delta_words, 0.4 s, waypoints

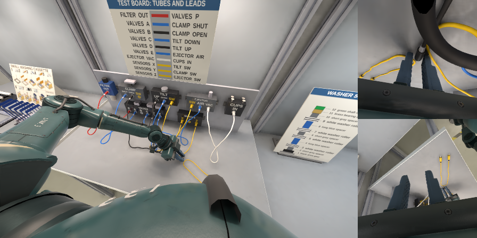R 482 310 29, -28 92 27, -69 1 -73, 28. L 15 575 296, 57 82 -10, 20 -1 98, 17. Base. Head 15 45. Camera 591, 0 71 71, 100 0 0

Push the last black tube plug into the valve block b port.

R right 0 L left 10 down 3 away 2 tipaway 0 close 1 B500500500
